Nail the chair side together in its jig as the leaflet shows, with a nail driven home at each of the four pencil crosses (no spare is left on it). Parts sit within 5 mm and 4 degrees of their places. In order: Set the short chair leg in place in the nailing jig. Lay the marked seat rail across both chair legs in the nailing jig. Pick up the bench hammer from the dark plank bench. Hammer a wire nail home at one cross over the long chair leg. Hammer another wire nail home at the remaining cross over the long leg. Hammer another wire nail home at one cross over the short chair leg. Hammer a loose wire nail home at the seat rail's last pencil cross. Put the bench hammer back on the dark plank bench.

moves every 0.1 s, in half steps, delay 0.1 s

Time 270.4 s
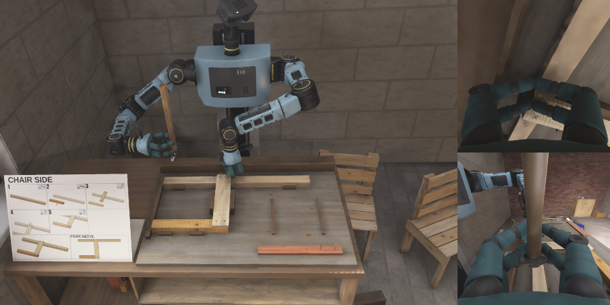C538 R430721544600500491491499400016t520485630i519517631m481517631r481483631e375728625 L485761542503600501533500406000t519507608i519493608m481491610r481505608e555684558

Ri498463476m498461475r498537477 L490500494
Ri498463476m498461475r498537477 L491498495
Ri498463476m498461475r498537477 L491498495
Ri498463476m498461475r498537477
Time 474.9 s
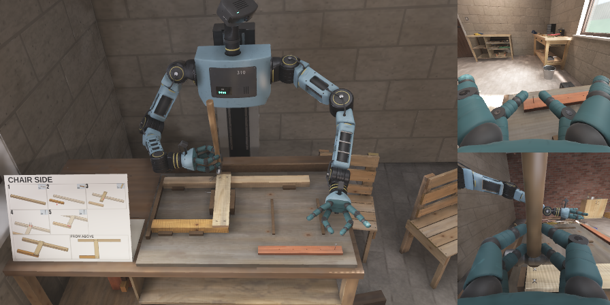C538 R471744536600499497497504400016t519485630i519517630m481517631r481483630e397746612 L567748456476511403403500524112t518591617i519409617m481483631r481516631e594706575

R495392503500500487500
R497462503501500496500e493494499
R505606504500500513500e514508502
R500548506500500506500e504504501
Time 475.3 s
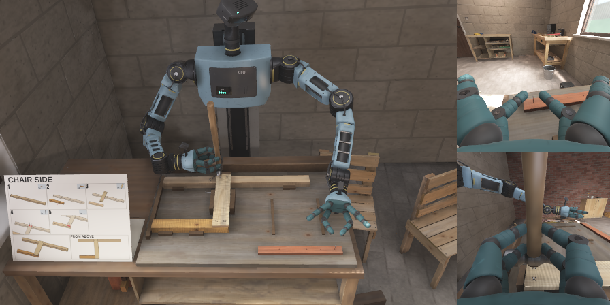C538 R471744536600499497497505400016t519485630i519517630m481517631r481483630e397745612 L567749456476511403403500524112t518591617i519409617m481483631r481516631e594706575

R493388505500500487500e487488491
R497462503500500497500e494496498
R506606502500500513500e518512500
R502548504500500506500e509506502
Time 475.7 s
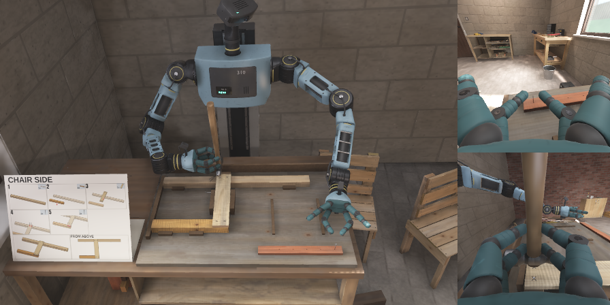C538 R471744536600499497497505400016t519485630i519517630m481517631r481483630e397746612 L567749456476511403403500524112t518591617i519409617m481483631r481516631e594706575

R493386505499500486500e487488491
R497462503501498496500e494496498
R505606504500498513500e517510499
R503548505500500506500e509506502
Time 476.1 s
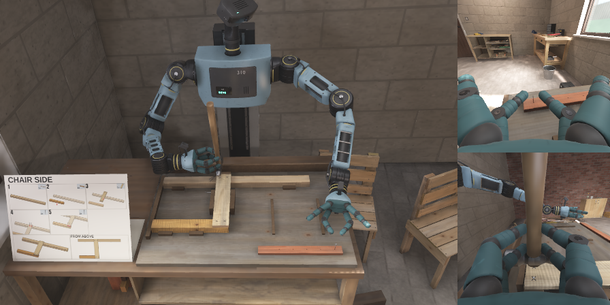C538 R471739536600497497497505400016t519485630i519517630m481517631r481483630e396744612 L567749456476511403403500524112t518591617i519409617m481483631r481516631e594706575

R495388506499500486500e487488491
R499462504501500496500e494496498
R506606502500500513500e517510502
R502546504500500506500e509506502
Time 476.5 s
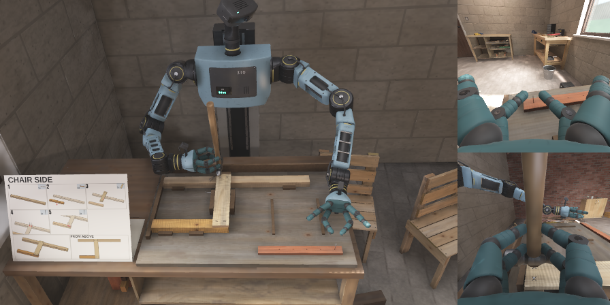C538 R471739536600497497497505400016t519485630i519517630m481517631r481483630e396745612 L567749456476511403403500524112t518591617i519409617m481483631r481516631e594706575

R493386505500500487500e487488491
R497462503500500497500e494496498
R505606504500500513500e516510500
R502548504500498506500
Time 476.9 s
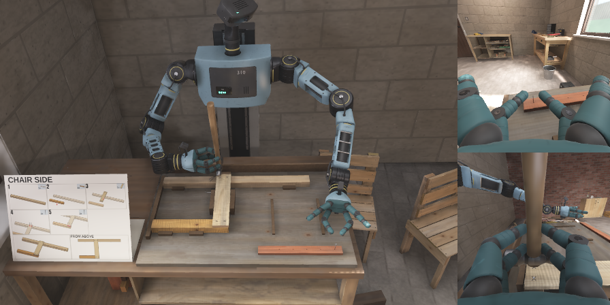C538 R471744536600499497497505400016t519485630i519517630m481517631r481483630e397745612 L567749456476511403403500524112t518591617i519409617m481483631r481516631e594706575

R493374505499500486500
R496390505501500490500
R500500506499500504500
R505584507501498511500
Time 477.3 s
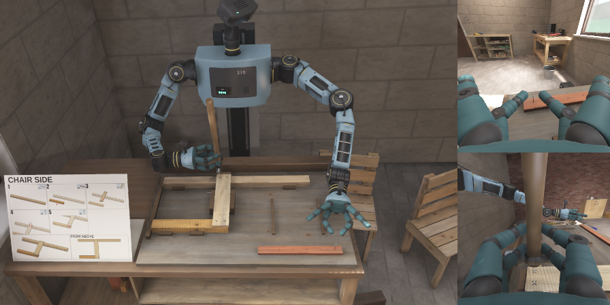C538 R471735536600497497497505400016t519484630i519517630m481517631r481483630e396744612 L567749456476511403403500524112t518591617i519409617m481483631r481516631e594706575

R503580505
R500548503
R499526504
hold
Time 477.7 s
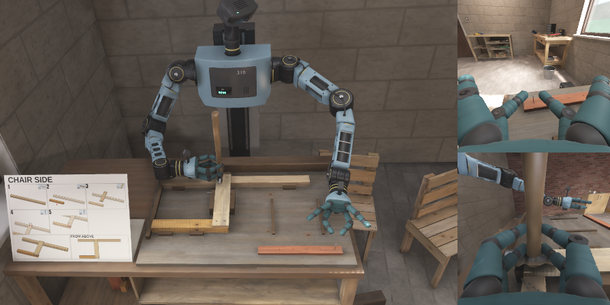C538 R471746536600500497497505400016t519484630i519517630m481517631r481483630e398746612 L567749456476511403403500524112t518591617i519409617m481483631r481516631e594706575

R500506503
hold
hold
hold
hold
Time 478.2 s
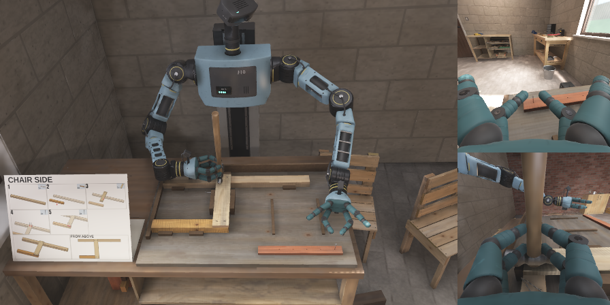C538 R472746536600499497498504400016t519484630i519517630m481517631r481483630e398746612 L567748456476511403403500524112t518591617i519409617m481483631r481516631e594706575

R499496502
R498486499500502500500
R498468487500506500500
R497450473498512499500e489486485
R495442448498520499500e494484474
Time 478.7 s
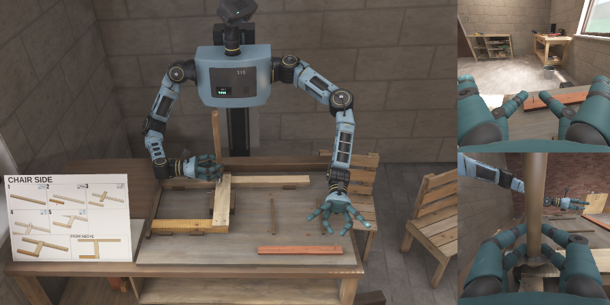C538 R471742534600500494494504400016t519484630i519517630m481517631r481483630e397745612 L567749456476511403403500524112t518591617i519409617m481483631r481516631e594706575

R493442423497528500500
R490444404499536502500
R489444396499540502500
R490446394497540500500
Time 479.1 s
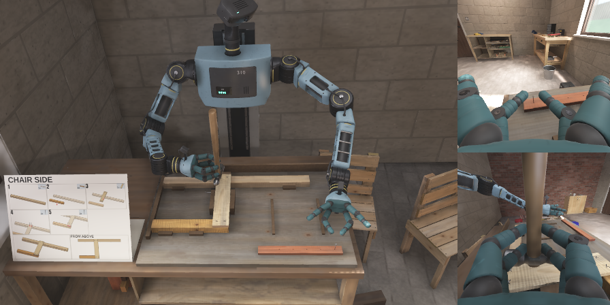C538 R470733517597500475475503403016t519484630i519517630m481517631r481483630e398743605 L567749456476511403403500524112t518591617i519409617m481483631r481516631e594706575

R490444394497540500500
R490446394497540500500
R490446394497540500500
R491448397496540502500
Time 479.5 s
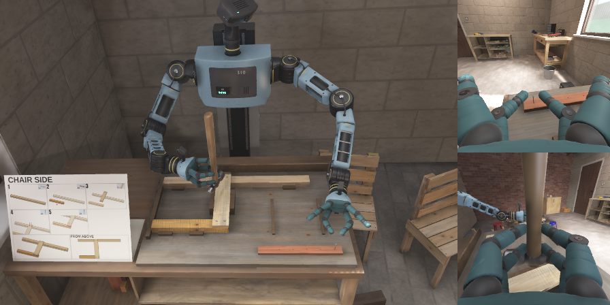C538 R469725500590500456456502410016t519484630i519517630m481517631r481483630e400740599 L567749456476511403403500524112t518591617i519409617m481483631r481516631e594706575

R491450406497536500500
R492460430497530500500
R495472454497520500500
R495484478
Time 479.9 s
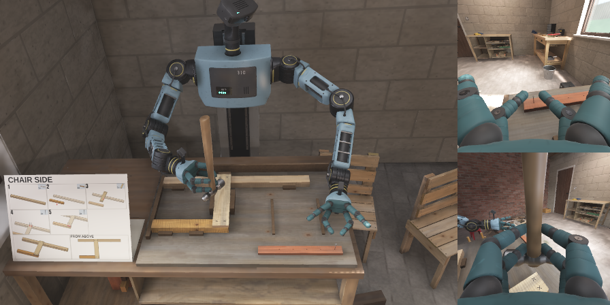C538 R467717483579500438438500421016t519484630i519517630m481517631r481483630e405735590 L567749456476511403403500524112t518591617i519409617m481483631r481516631e594706575

R497492492500506500500
hold
hold
hold
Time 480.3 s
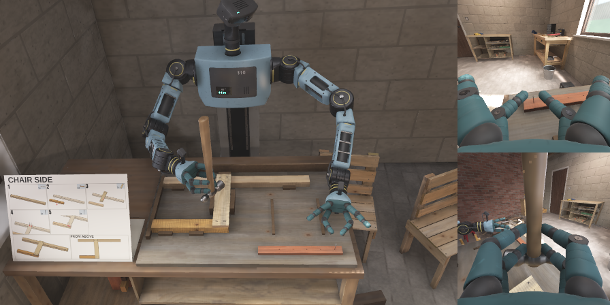C538 R467716481577500436436500423016t519484630i519517630m481517631r481483630e405734589 L567749456476511403403500524112t518591617i519409617m481483631r481516631e594706575

hold
hold
R499496504
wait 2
R499502504 L499502504
R499514504e497512497 L499514504e494518495
R499530504e498528496 L499530504e494534495
R497540503e498540496 L497540503e495544496
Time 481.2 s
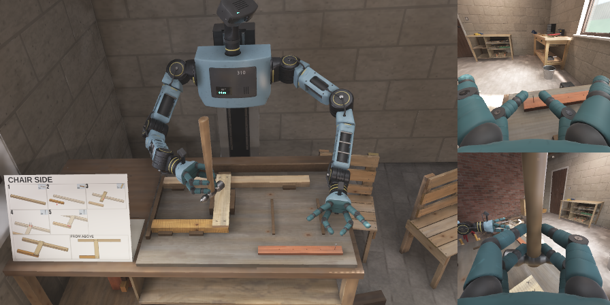C538 R467718482577500436436500423016t519484630i519517630m481517631r481483630e404736589 L567750456476511403403500524112t518591617i519409617m481483631r481516631e594708575

R499536502e501540496 L499538502e495544496
R499522502e501528496 L497524503e495530496
R499508504 L499508504
hold
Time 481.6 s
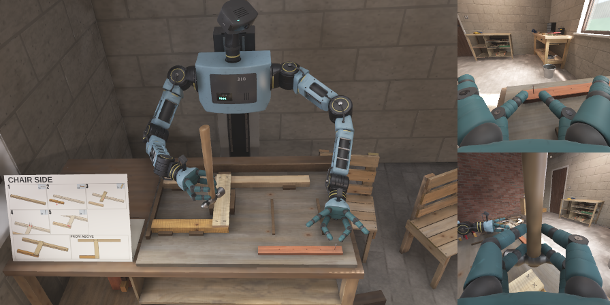C538 R467724481577500436436500423016t519484630i519517630m481517631r481483630e404742589 L567757456476511403403500524112t518591617i519409617m481483631r481516631e594714575

hold
hold
hold
L498500499
L497500495
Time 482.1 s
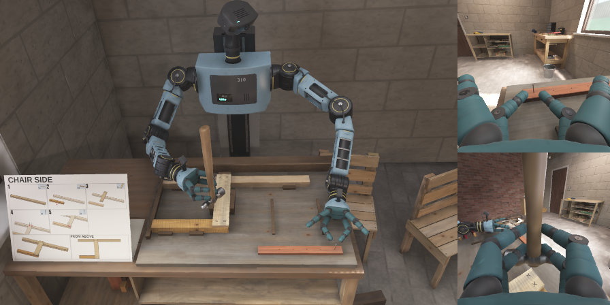C538 R467725482577500436436500423016t519484630i519517630m481517631r481483630e404742589 L567757456476511403403500524112t518591617i519409617m481483631r481516631e594714575

L495504485
L493508478497500500500
L491508474
L493506478
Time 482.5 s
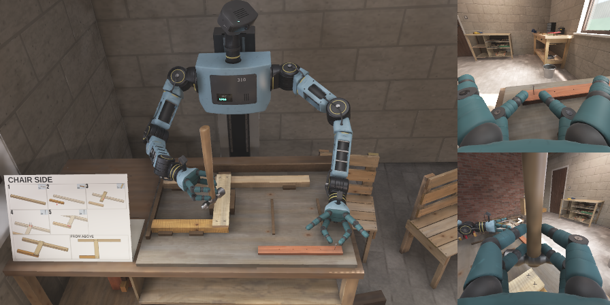C538 R467725482577500436436500423016t519484630i519517630m481517631r481483630e404742589 L567758453476511403403500524112t518591617i519409617m481483631r481516631e591715573

L495504485
L495502493
hold
hold
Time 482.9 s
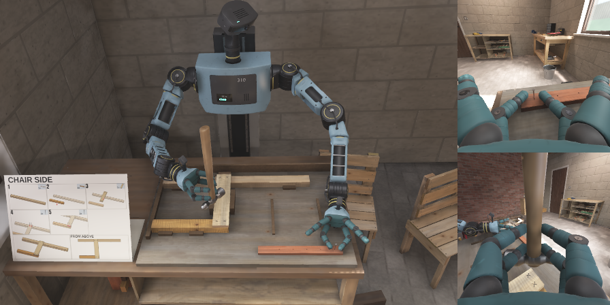C538 R467725482577500436436500423016t519484630i519517630m481517631r481483630e404742589 L566759449476510403403500524112t518591617i519409617m481483631r481516631e586717570

hold
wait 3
L498496506
hold
hold
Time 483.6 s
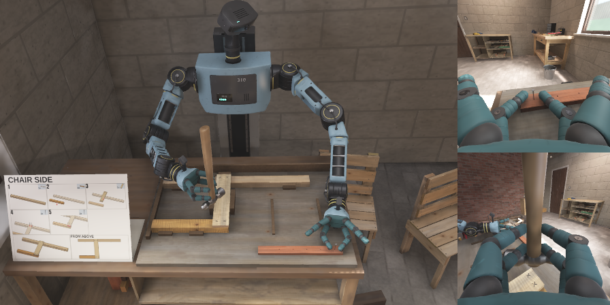C538 R467725482577500436436500423016t519484630i519517630m481517631r481483630e404742589 L566759449476510403403500524112t518591617i519409617m481483631r481516631e586717570

L499496504
hold
hold
hold
L500496506
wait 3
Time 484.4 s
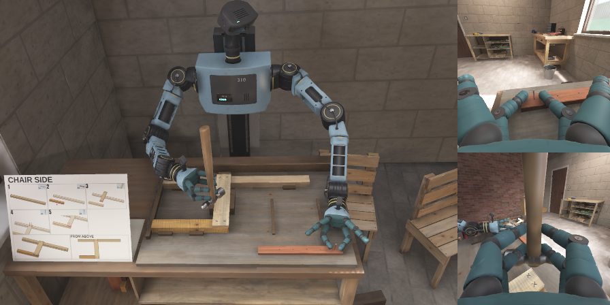C538 R467725482577500436436500423016t519484630i519517630m481517631r481483630e404742589 L566759449476510403403500524112t518591617i519409617m481483631r481516631e586717570

Rm499462476r499537477 Lm500507500r500492500
Lm500508500
Lm500508500
hold
hold
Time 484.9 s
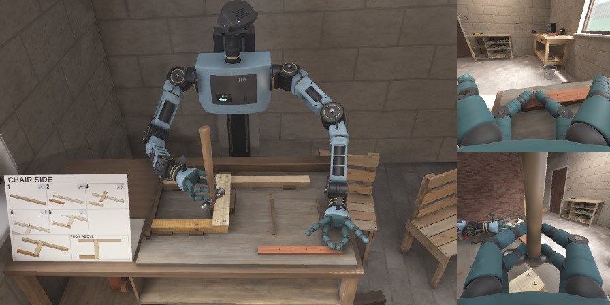C538 R467725482577500436436500423016t519484630i519517630m481517631r481483630e404742589 L566759449476510403403500524112t518591617i519409617m481490631r481509631e586717570

hold
hold
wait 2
L499494504
L499488504
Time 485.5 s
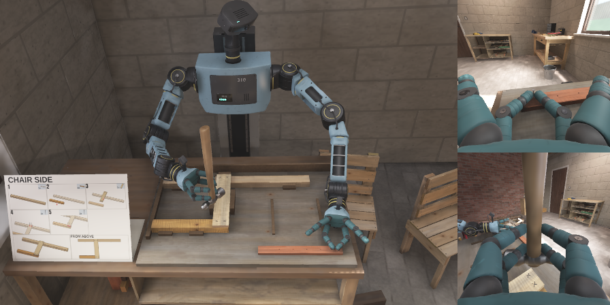C538 R467725482577500436436500423016t519484630i519517630m481517631r481483630e404742589 L566759449476510403403500524112t518591617i519409617m481492631r481509631e586717570

L499476504
L497464503
L492450506500502500500
L482440511500506500500
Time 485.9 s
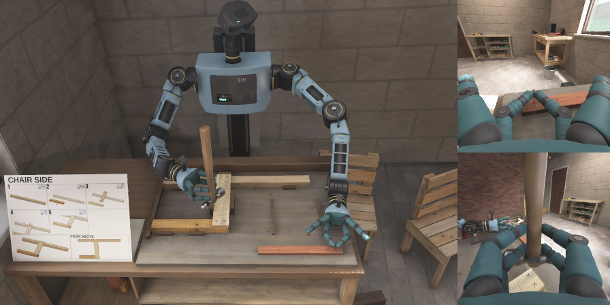C538 R467725482577500436436500423016t519484630i519517630m481517631r481483630e404742589 L566755449476510403403500524112t518591617i519409617m481492631r481509631e588715571

L458446525500516500500
L431458538498526499500
L403474551498536499500
L388484560497542497500
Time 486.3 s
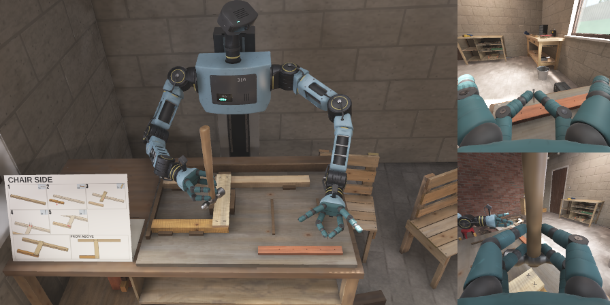C538 R467725482577500436436500423016t519484630i519517630m481517631r481483630e404742589 L558747453466510406406501534112t518591617i519409617m481492631r481509631e592710573

L379490565497548497500
L377494566497548497500e488468487
L376494565498550499500
L376494565498548499500
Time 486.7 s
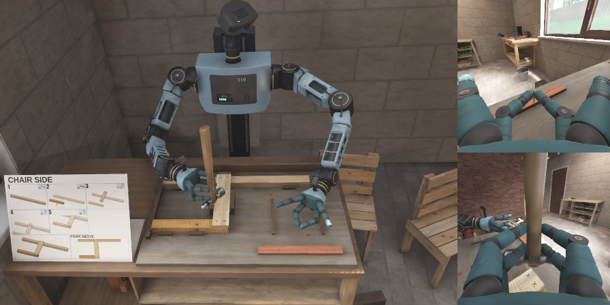C538 R467725482577500436436500423016t519484630i519517630m481517631r481483630e404742589 L534745465440509421421503561112t518591617i519409617m481492631r481509631e593705572

L376494565500548497500
L376494565498548496500
L377494563497550497500
L376496562497548497500
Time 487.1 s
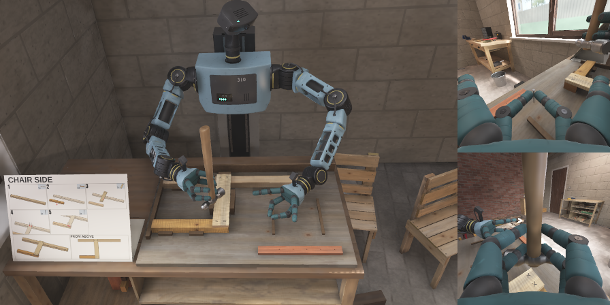C538 R467725482577500436436500423016t519484630i519517630m481517631r481483630e404742589 L511744476420509441441505581112t518591617i519409617m481492631r481509631e587701568

L378496556498546499500
L382496549498540499500
L392498531498530499500
L402502510498520499500
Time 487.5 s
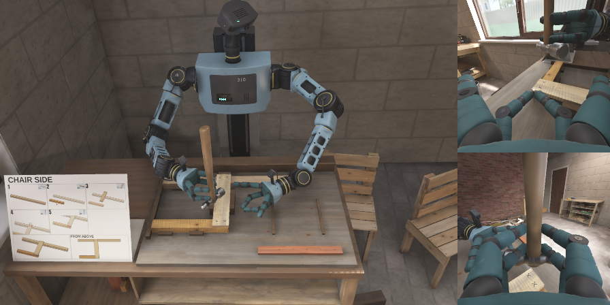C538 R467725482577500436436500423016t519484630i519517630m481517631r481483630e404742589 L492744484409510461461506592112t518591617i519409617m481492631r481509631e579700564

R500496503 L411506493
L419506484
L432506481
L445504482
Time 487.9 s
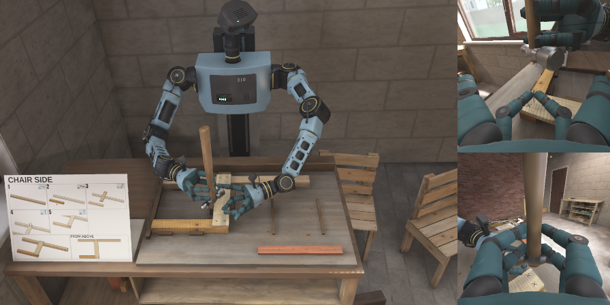C538 R467725481577500436436500423016t519484630i519517630m481517631r481483630e404742589 L476745483406510467468507594112t518591617i519409617m481492631r481509631e565702559

L462504489
L477500493
L490500499
hold
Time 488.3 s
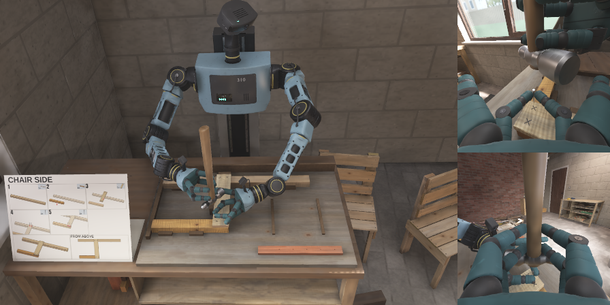C538 R467725482577500436436500423016t519484630i519517630m481517631r481483630e404742589 L469746480406510467467507594112t518591617i519409617m481492631r481509631e557705558

hold
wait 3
L503498503
hold
L503498503
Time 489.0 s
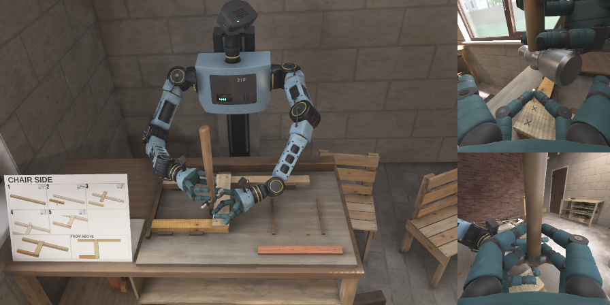C538 R467725482577500436436500423016t519484630i519517630m481517631r481483630e404742589 L469746480406510466467507594112t518591617i519409617m481492631r481509631e556705558

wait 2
R502498501 L502500504501500498500
R503500500 L502500504504500498500
R507504498 L500504503507500498500
R510506495 L502506501508500497500
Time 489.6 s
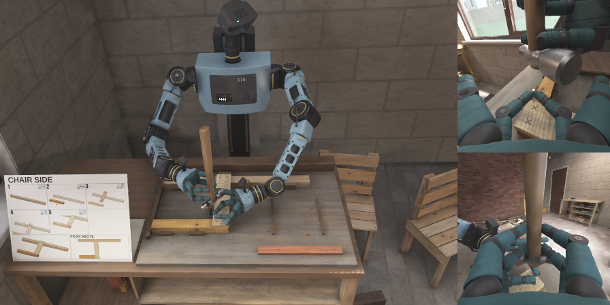C538 R467725481577500436436500423016t519484630i519517630m481517631r481483630e404742589 L470747480406511467467506594112t518591617i519409617m481492631r481509631e556705558

R510506495 L502508501508500497500
R507504495 L503508503
R503502500499500502500 L502506504504500498500
L502504504
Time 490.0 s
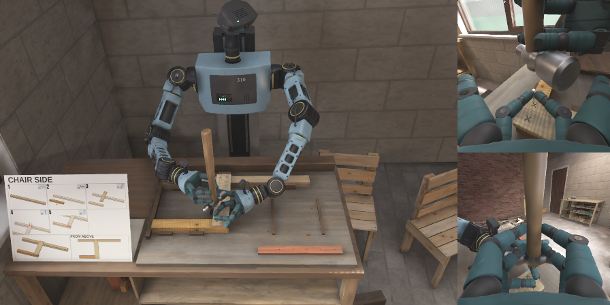C538 R468727480577500436436500423016t519484630i519517630m481517631r481483630e406742588 L470749480407514467467502594112t518591617i519409617m481492631r481509631e555705558

L500502503
hold
hold
L500498506
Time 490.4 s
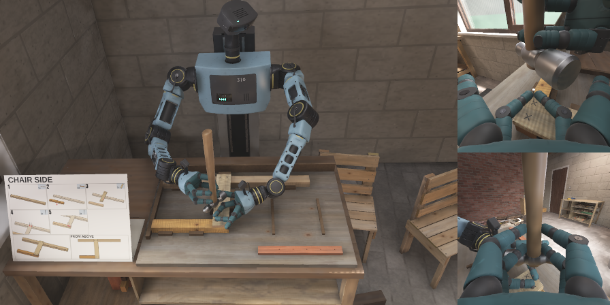C538 R468727480577500436436499423016t519484630i519517630m481517631r481483630e406742588 L470749479407515467467501594112t518591617i519409617m481492631r481509631e554705558

hold
hold
hold
hold
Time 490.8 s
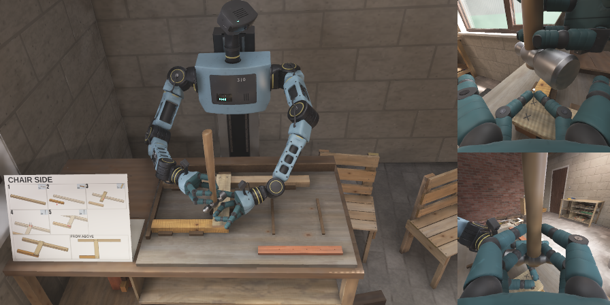C538 R468727480577500436436499423016t519484630i519517630m481517631r481483630e406742588 L470749480407515467467501594112t518591617i519409617m481492631r481509631e554705558

hold
R503496503
R503494503
hold
hold
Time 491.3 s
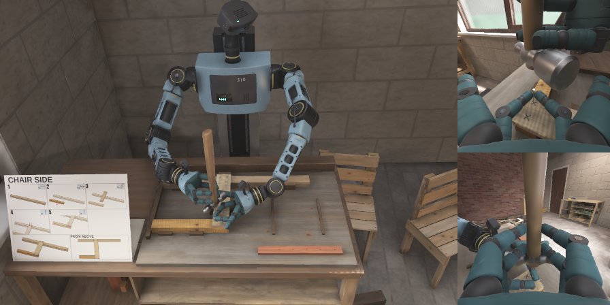C538 R468727480577500436436499423016t519484630i519517630m481517631r481483630e407742588 L470749480407515467467501594112t518591617i519409617m481492631r481509631e554705558

hold
L502498504499500502500
L502500504499498504500
L502500504496498507500
L502498504497496510500
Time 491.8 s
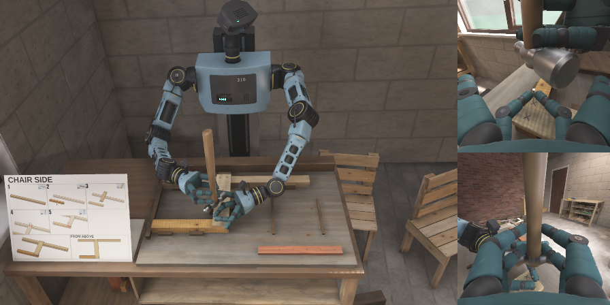C538 R468727480577500436436499423016t519484630i519517630m481517631r481483630e407742588 L470750480407513467467501594112t518591617i519409617m481492631r481509631e555706558

L502498504495496512500
L503500505495496512500
Ri499464477m499462476r499537476 L503500505495496512500
L503500505495496512500
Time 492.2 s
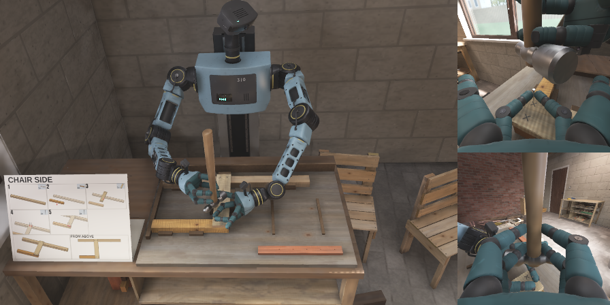C538 R468727480577500436436499423016t519484630i519517630m481517631r481483630e407742588 L470750480407507465465501594112t518591617i519409617m481492631r481509631e555709558

L502498504497496510500
L502498504496496507500
hold
hold
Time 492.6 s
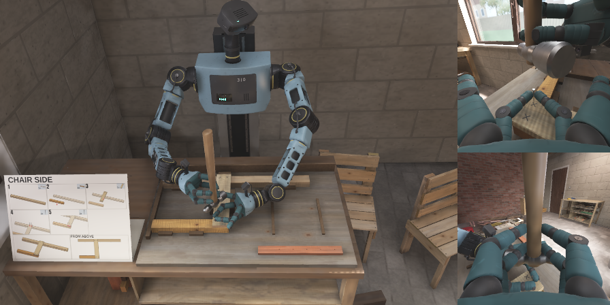C538 R468727480577500436436499423016t519484630i519517630m481517631r481483630e407742588 L470750480407500462462501593112t518591617i519409617m481492631r481509631e556712559

hold
L503498505
hold
Ri499464477m499462476r499537476 L503498505
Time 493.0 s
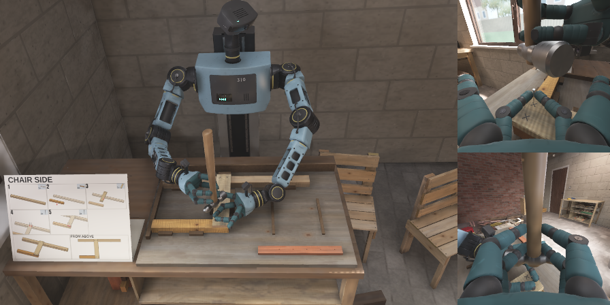C538 R468727480577500436436499423016t519484630i519517630m481517631r481483630e407742588 L470750480407500462462502592112t518591617i519409617m481492631r481509631e557712559

Ri499464477m499462476r499537476 L503500505
Ri499464477m499462476r499537476
Ri499464477m499462476r499537476
Ri499464477m499462476r499537476 L500498503
